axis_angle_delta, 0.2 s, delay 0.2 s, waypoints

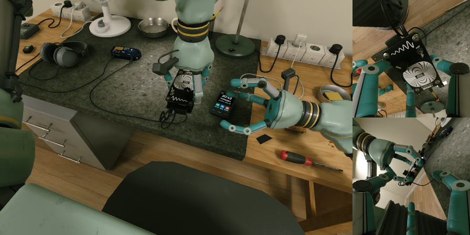R 437 3 154, -5 100 -1, 0 -1 -100, 97, tips 0 -51 147, 51 30 147, -52 30 147. L 443 110 148, 2 -2 -100, -4 100 -2, 66, tips 0 49 147, 31 -21 147, -30 -20 147. Camera 96 25 489, 58 21 -79, 33 -94 0

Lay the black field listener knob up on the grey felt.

right position: 0.0 -0.6 0.0; rotation: 0.79 0.05 0.61 0.5; gripper: 8.5; thumb: 0.0 -0.1 -0.1; index: -0.6 -0.4 0.0; middle: 0.8 -0.5 0.0
left position: 7.9 7.3 -4.6; rotation: -0.64 -0.71 0.30 0.2; gripper: 6.4; thumb: 0.0 -0.3 0.0; index: 0.1 0.2 0.0; middle: -0.1 0.2 -0.1
